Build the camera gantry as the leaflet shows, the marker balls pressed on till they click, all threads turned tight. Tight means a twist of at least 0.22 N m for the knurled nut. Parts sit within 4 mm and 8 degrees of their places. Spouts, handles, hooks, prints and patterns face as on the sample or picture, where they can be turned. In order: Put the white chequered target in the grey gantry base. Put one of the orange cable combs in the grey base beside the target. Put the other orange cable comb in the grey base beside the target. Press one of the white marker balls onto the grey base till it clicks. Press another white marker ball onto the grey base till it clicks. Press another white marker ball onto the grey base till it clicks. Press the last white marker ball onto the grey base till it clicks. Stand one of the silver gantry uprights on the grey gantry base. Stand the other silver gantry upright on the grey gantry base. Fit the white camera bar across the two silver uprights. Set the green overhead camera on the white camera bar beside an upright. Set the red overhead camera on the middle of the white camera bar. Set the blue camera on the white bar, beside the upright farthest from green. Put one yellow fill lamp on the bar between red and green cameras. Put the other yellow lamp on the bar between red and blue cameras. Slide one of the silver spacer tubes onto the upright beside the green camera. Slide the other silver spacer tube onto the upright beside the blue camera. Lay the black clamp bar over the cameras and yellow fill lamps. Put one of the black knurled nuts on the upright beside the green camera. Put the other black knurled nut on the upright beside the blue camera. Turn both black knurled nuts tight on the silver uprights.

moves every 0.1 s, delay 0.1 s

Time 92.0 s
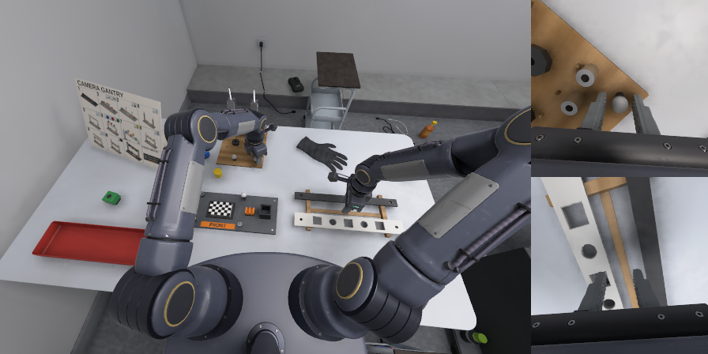C558 R567679332500600500525500597036e589553297 L485693394500600500550500413035e453590337 E500558

hold
L500499499
hold
hold
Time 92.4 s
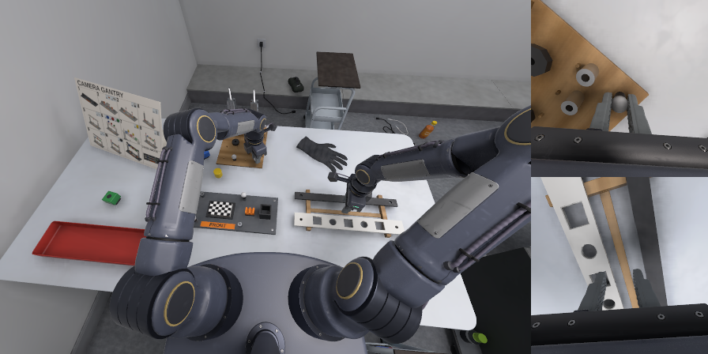C558 R567679332500600500525500597036e589553297 L485693394500600500550500413020e453590337 E500558

hold
L499489496
L498478491
L496471479
L494470467
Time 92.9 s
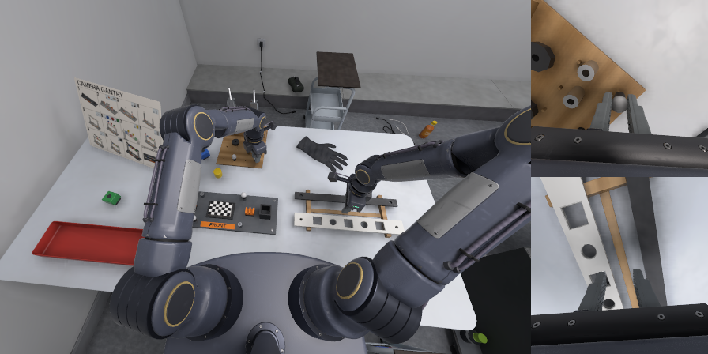C558 R567679332500600500525500597036e589553297 L485689392500600500550500413020e452586336 E500558

L492473458
L491477452
L491483450499499501500
L491486447
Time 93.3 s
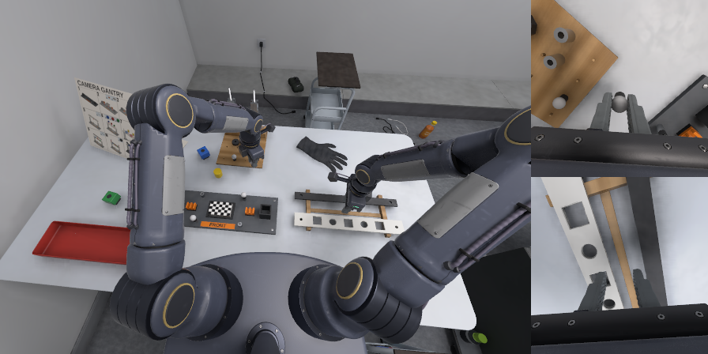C558 R567679332500600500525500597036e589553297 L482677376500600501550500413020e447567327 E500558

L490490447
L490494448
L490497446
L490499445
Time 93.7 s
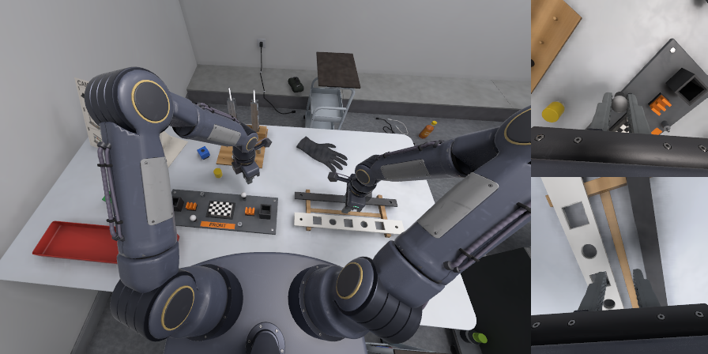C558 R568679332500600500525500597036e590553297 L478673354500600500551500414020e444554317 E500558

L490503447
L490508448
L492512454
L493514461
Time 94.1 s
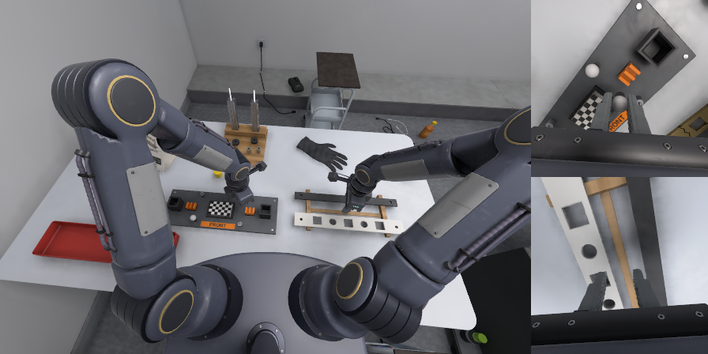C558 R568679332500600500525500597036e590553298 L474675331500600500551500414020e446547309 E500558

L495516474
L498516488
L499510496
hold
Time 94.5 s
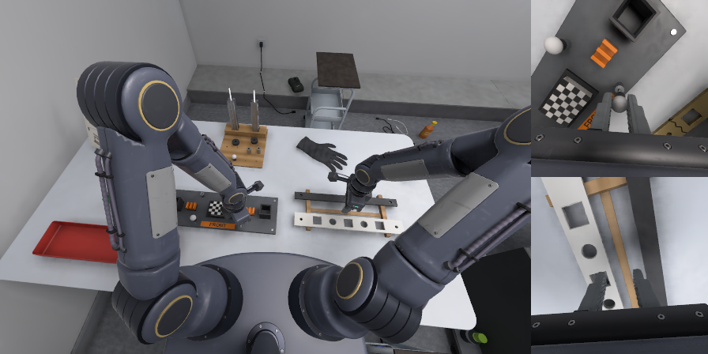C558 R567679332500600500525500597036e589553298 L472681319499600500551500414020e454548309 E500558

hold
hold
L499502500
L498504500501500499500
L498505500
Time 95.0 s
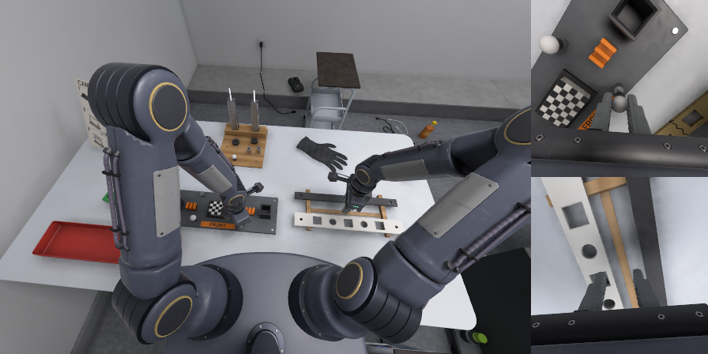C558 R567679332500600500525500597036e589553298 L472683319499600500551500414020e455548310 E500558

L499505499
L499505499
L499505499
L500505499
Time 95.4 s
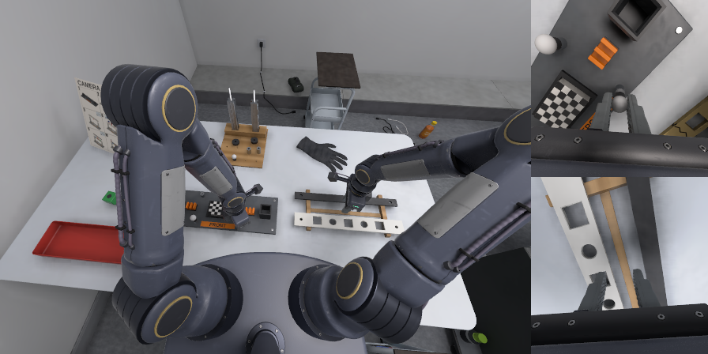C558 R567679332500600500525500597036e589553298 L472685319500600500551500414020e457550311 E500558

L500506499
L499506499
L499505500
L499506500
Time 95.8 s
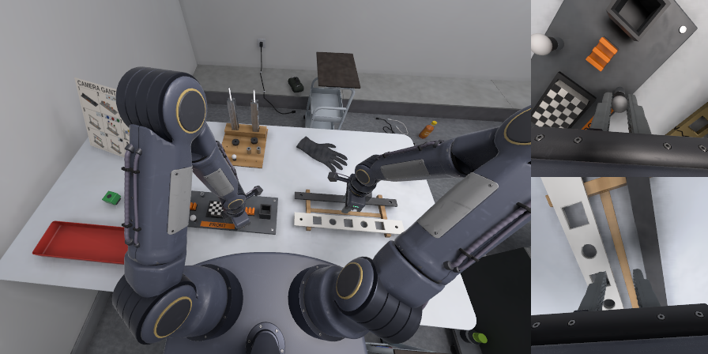C558 R567679332500600500525500597036e589553298 L472688319500600500551500414020e460552313 E500558

L499508500
L499510500
L499500500
hold
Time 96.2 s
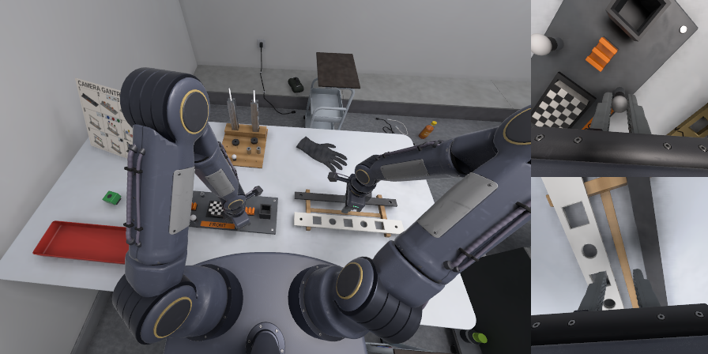C558 R567679333500600500525500597036e589553298 L472688320500600501551501414020e461552313 E500558

hold
hold
hold
hold
L499499500
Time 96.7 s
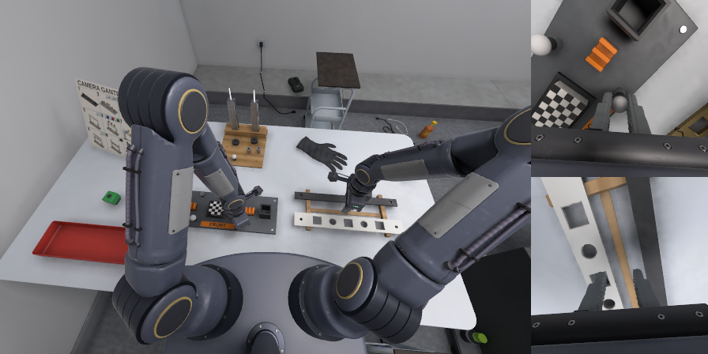C558 R567679332500600500525500597036e589553298 L472688319500600500551500414020e460552313 E500558

L499498500
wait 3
L499498500500500500515
L499499500
hold
hold
L499498500
L499496499
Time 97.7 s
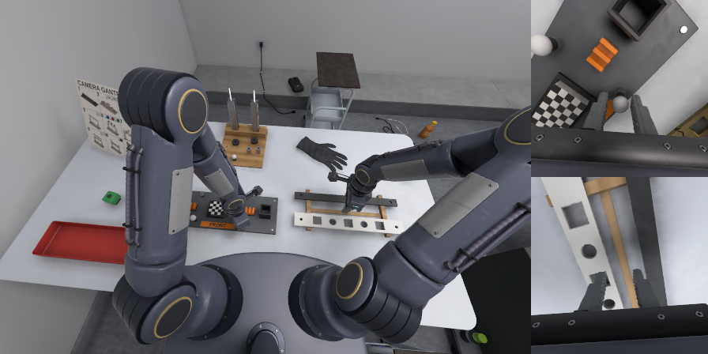C558 R567679332500600500525500597036e589553298 L472688319500600500551500414035e460552313 E500558

L500488498
L500478499
L499474502
L498477506500499500500
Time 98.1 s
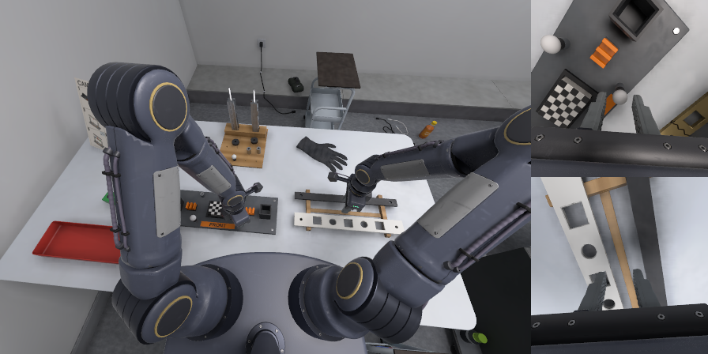C558 R567679332500600500525500597036e589553298 L472681319500600500551500414035e455548309 E500558

L496484519500498500500
L495492531499497500500
L493497542499496500500
L492499548500495500500
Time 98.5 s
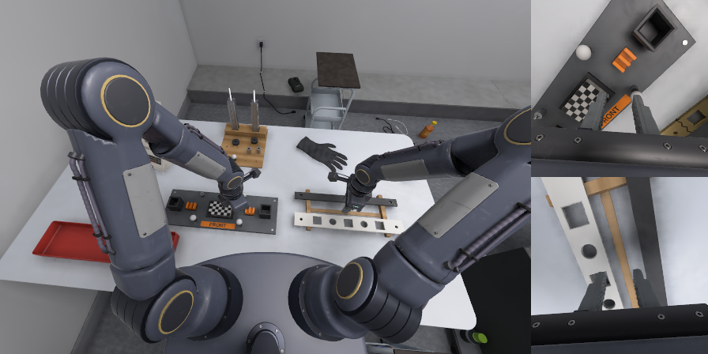C558 R567679332500600500525500597036e590553298 L470675330500600500554500416035e444546307 E500558

L492500548500495500500
L493500548500495500500
L492500549501495500500
L492502550501495500500
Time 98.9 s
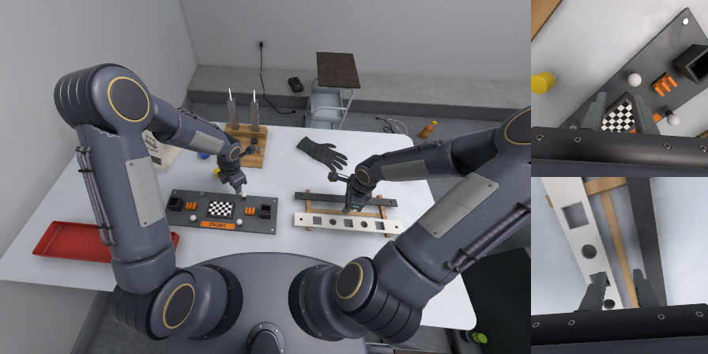C558 R568679332500600500525500597036e590553298 L467675352500600499560499420035e438552315 E500558

L492504548501496500500
L492505549501495500500
L493506548500495500500
L493507549500495500500
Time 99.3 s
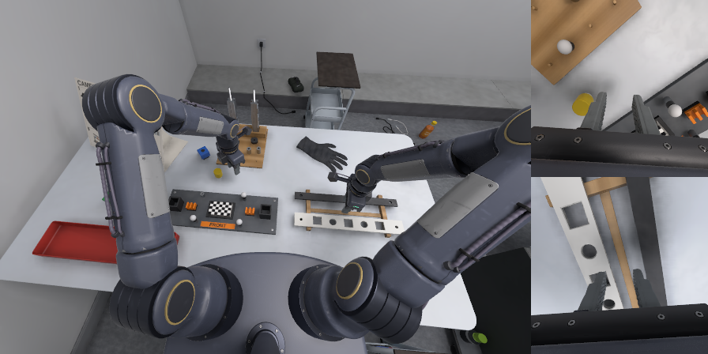C558 R568679332500600500525500597036e590553297 L464677373500600499566500425035e437562323 E500558

L492508547501496500500
L493507543501496500500
L495505532501497500500
L497503521501498500500
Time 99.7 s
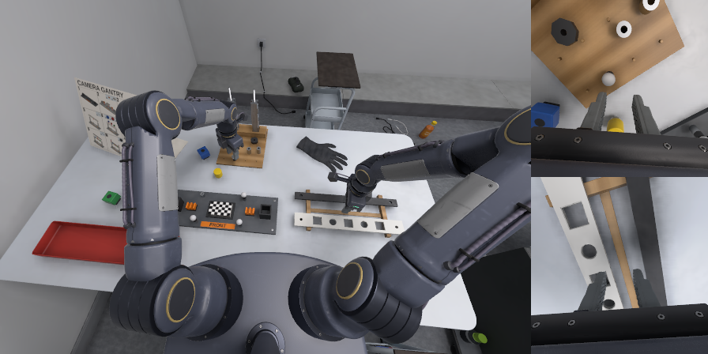C558 R568679332500600500525500597036e590553297 L461681392500600499570499429035e438576332 E500558

L498501511
hold
hold
hold
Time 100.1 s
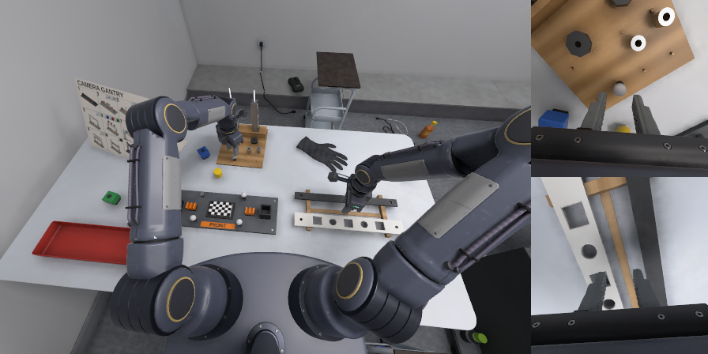C558 R568679332500600500525500597036e590553297 L460682397500600499571500430035e439581334 E500558

L500506499
L500514499
L499520499
L499520500501500499500
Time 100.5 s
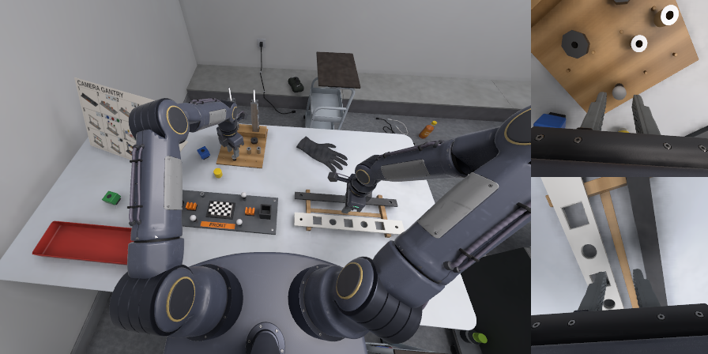C558 R568679332500600500525500597036e590553297 L460686397500600499571500430035e439582335 E500558

L500518499
L500513499501500500500
L500507499
hold
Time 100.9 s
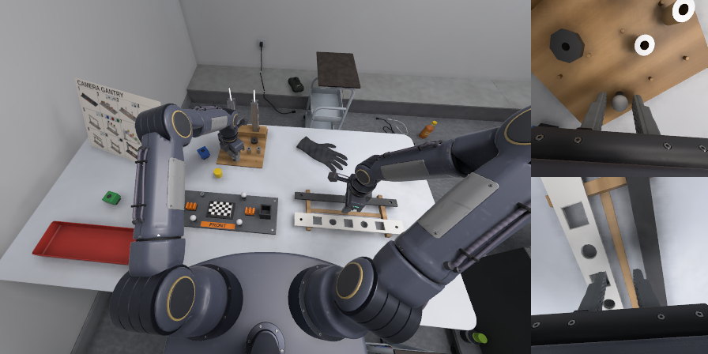C558 R568679332500600500525500597036e590553297 L460693397500600500571500430035e440587336 E500558

hold
hold
L500499499500500500475
hold
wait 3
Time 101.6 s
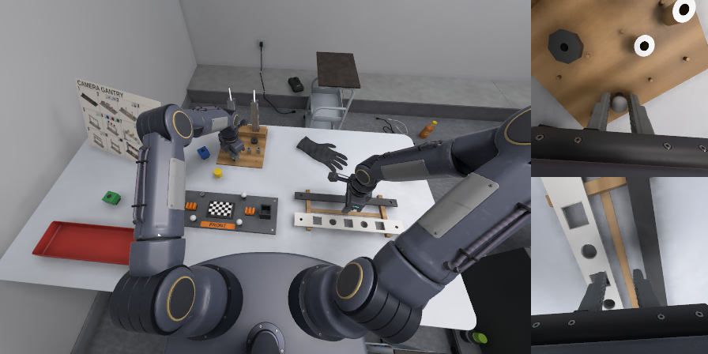C558 R568679332500600500525500597036e590553297 L460693397500600500571500430021e440587337 E500558

hold
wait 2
L498489497
L495477492
L488469482
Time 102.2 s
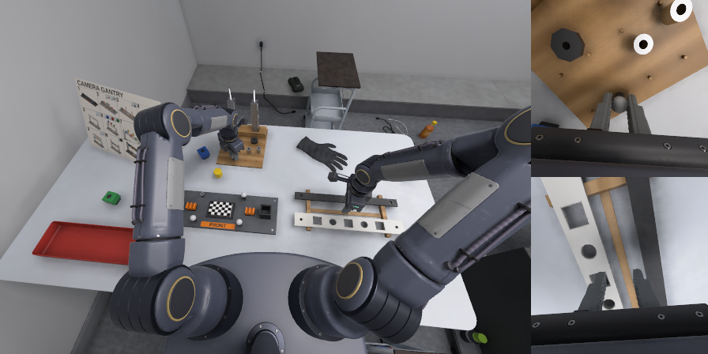C558 R568679332500600500525500597036e590553297 L460692396500600500571500430020e440586336 E500558

L482469471
L477476462
L474486457
L472493453
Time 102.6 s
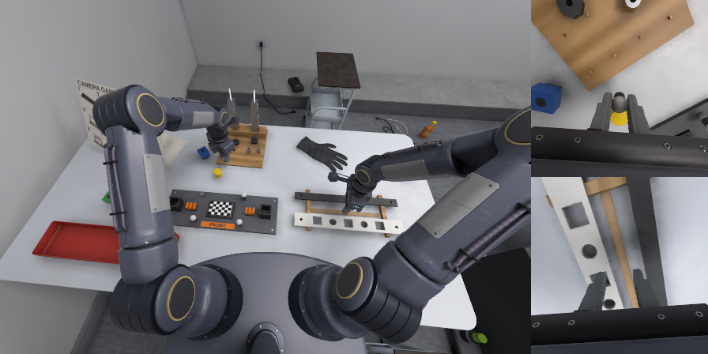C558 R568679332500600500525500597036e590553297 L452679383500600501571500430020e433570328 E500558

L472498453
L472500453
L472501455
L476502459
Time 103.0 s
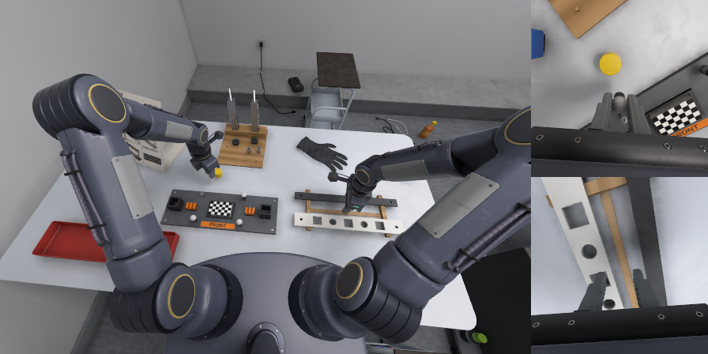C558 R568679332500600500525500597036e590553297 L440678363500600501571500430020e425559317 E500558

L480504467
L488508479
L494512490
L498509496
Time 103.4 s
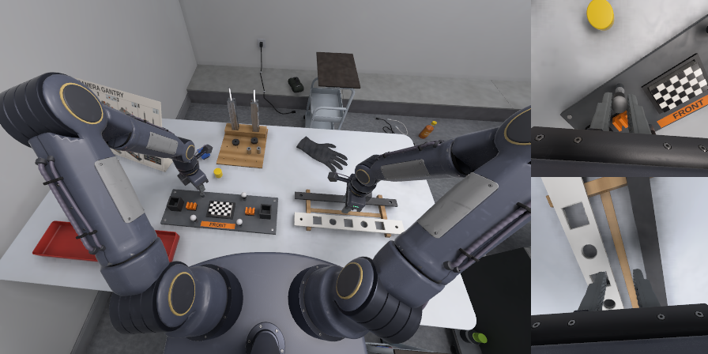C558 R568679332500600500525500597036e590553298 L433680351500600501571500430020e420555312 E500558

hold
hold
hold
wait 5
L500501500
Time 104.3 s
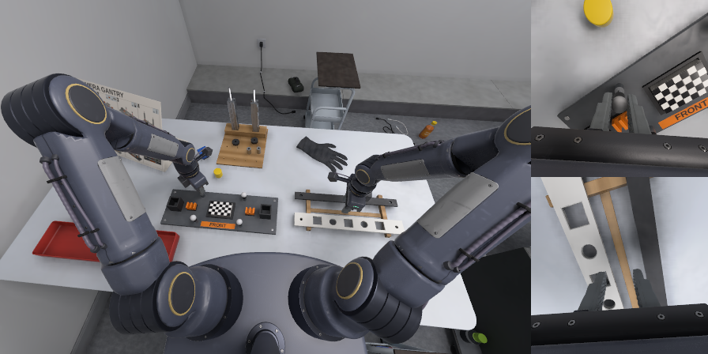C558 R568679332500600500525500597036e590553298 L432683350500600500571500430020e420556313 E500558

L500503499
L500505499499500500500
L500505499
L500505499
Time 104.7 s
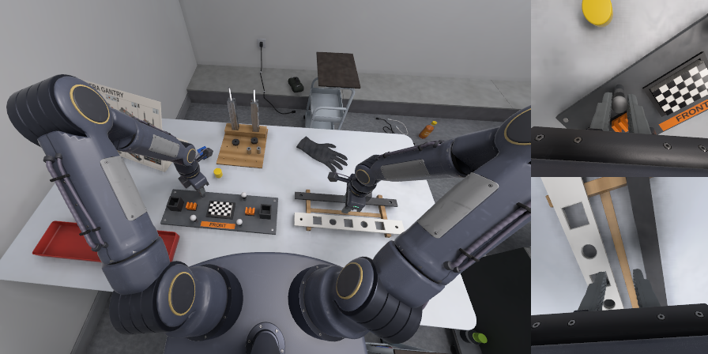C558 R568679332500600500525500597036e590553298 L432684350500600499571499430020e420557314 E500558

L500505499
L500505499
L500506499
L500506499
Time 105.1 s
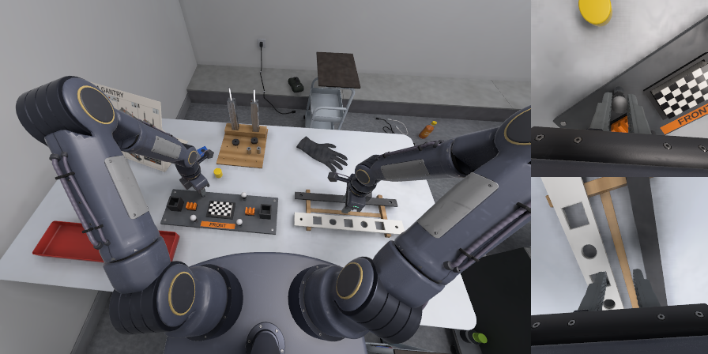C558 R568679332500600500525500597036e590553298 L433687350500600499571499430020e420559316 E500558

L500505499
L500507499
L500509499
L500511499
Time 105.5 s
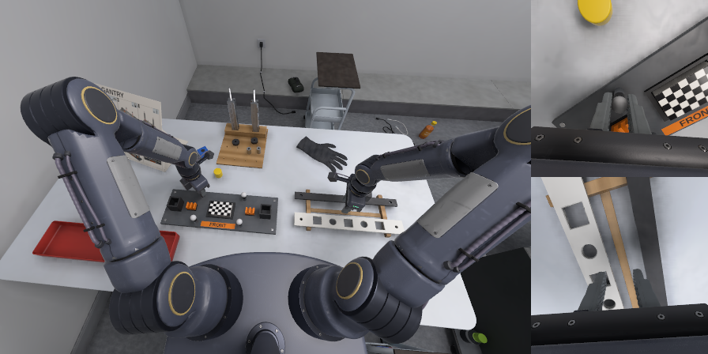C558 R568679332500600500525500597036e590553298 L432688351500600500571500430020e420559317 E500558

L500500500
hold
hold
hold
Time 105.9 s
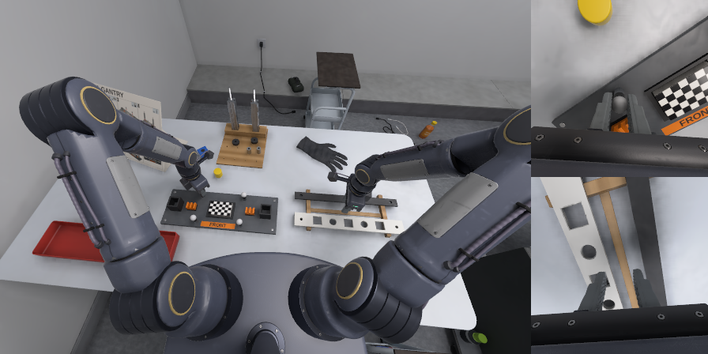C558 R568679332500600500525500597036e590553298 L432687350500600499571499430020e420559316 E500558

hold
hold
L501498500
hold
L501497500
hold
hold
L500498500500500500514
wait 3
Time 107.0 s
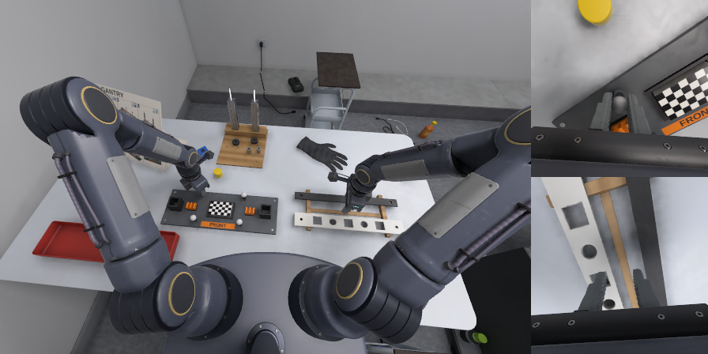C558 R568679332500600500525500597036e590553297 L432688350500600499571500430020e421559316 E500558

hold
L500497498
L500487498
L500476500500500500516
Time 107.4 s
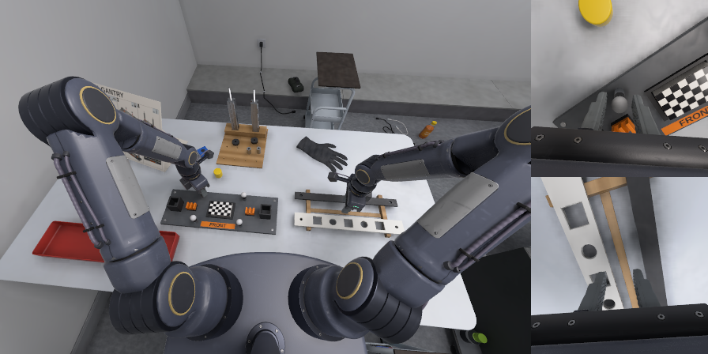C558 R568679332500600500525500597036e590553297 L432687350500600499571500430034e420559316 E500558

L498466507500503500500
L495460516500507500500
L491458525500511500500
L490461531500513500500
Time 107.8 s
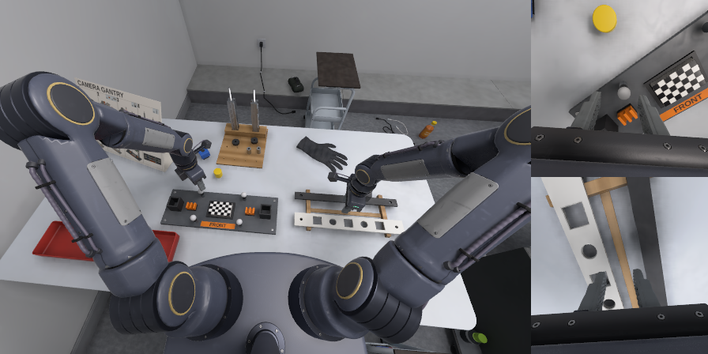C558 R568679332500600500525500597036e590553298 L431673354500600500568500426050e418552308 E500558

L490463533500514500500
L489463534500515500500
L489462534500515500500
L490462534501514500500
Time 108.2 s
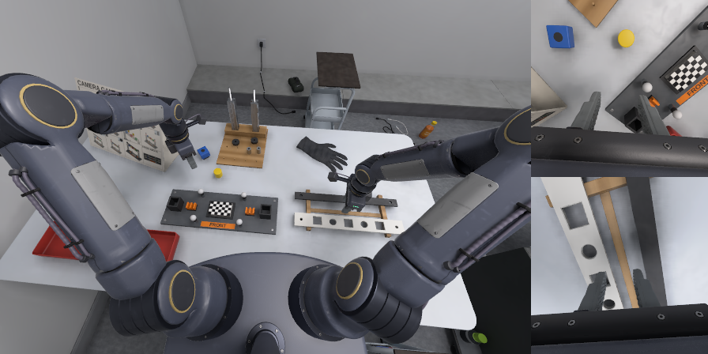C558 R568679332500600500525500597036e590553298 L427656368500600500551500414050e415552306 E500558

L490463534501514500500
L490463533500514500500
L490464532500513500500
L491467530501513500500
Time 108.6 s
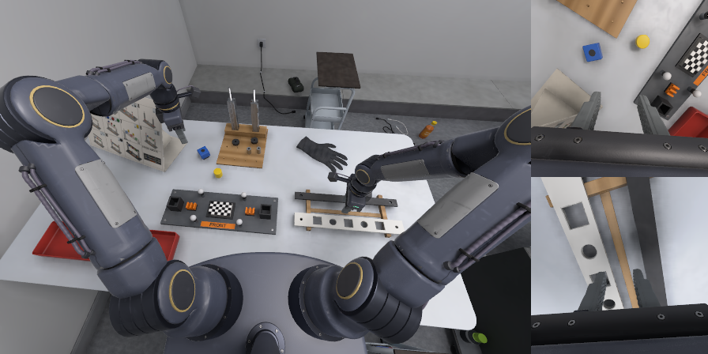C558 R568679332500600500525500597036e590553297 L422640384500600500531500405050e415555310 E500558

L493474523501510500500
L495483515500506500500
L497490507500503500500
L499496502
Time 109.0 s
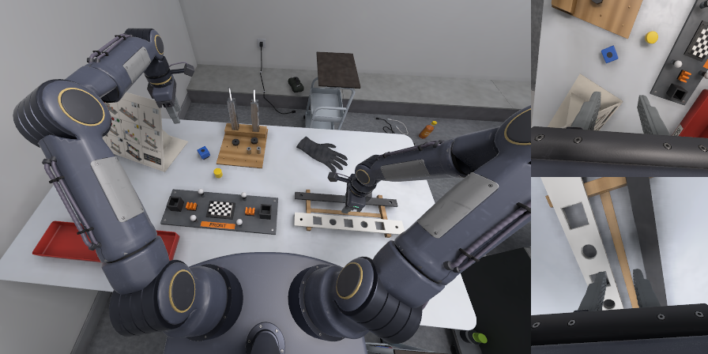C558 R568679332500600500525500597036e590553297 L419629394500600500516500401050e417561316 E500558

L500499499
hold
hold
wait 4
B504501495
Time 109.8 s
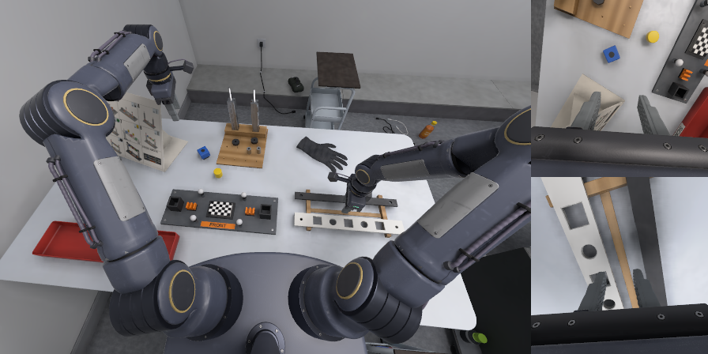C558 R568679332500600500525500597036e590553297 L419628395500600500515500401050e417561317 E500558

B515503482
L500500500 B529505464
B541506449
B548506441
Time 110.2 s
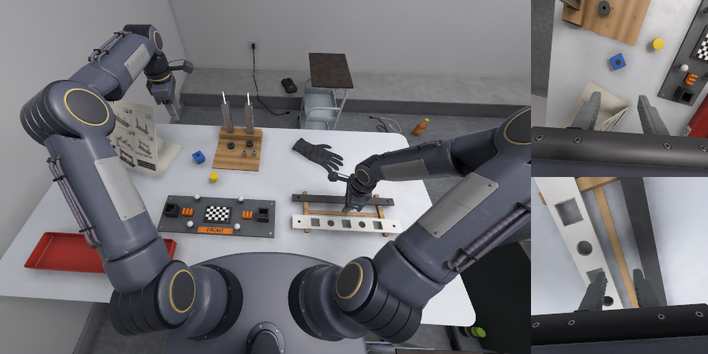C558 R568679333500600501525499597036e590553299 L419627396500600500515500401050e418561322 E500558

B548506442
B541506449
B530505462
B515502480
